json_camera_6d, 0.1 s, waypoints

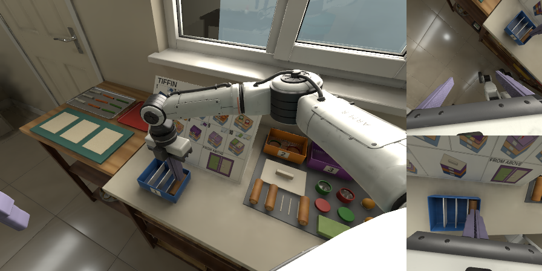R -82 133 605, 12 75 65, 86 24 -45, 2. L -348 150 261, 0 72 70, 91 -28 29, 128. Base. Head -24 44. Camera 584, 0 -72 -70
{"right": {"position": [-0.082, 0.133, 0.605], "rotation": [0.491, -0.612, 0.620, 0.862, 0.240, -0.447], "gripper": 0.002}, "left": {"position": [-0.348, 0.150, 0.261], "rotation": [-0.406, -0.635, 0.657, 0.914, -0.282, 0.292], "gripper": 0.128}, "base": [0.000, 0.000, 0.000], "head": [-0.418, 0.769]}

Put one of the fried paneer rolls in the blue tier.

{"right": {"position": [-0.081, 0.135, 0.604], "rotation": [0.430, -0.630, 0.647, 0.903, 0.289, -0.319], "gripper": 0.000}, "left": {"position": [-0.347, 0.150, 0.261], "rotation": [-0.406, -0.636, 0.656, 0.914, -0.282, 0.293], "gripper": 0.128}, "base": [0.000, 0.000, 0.000], "head": [-0.416, 0.768]}
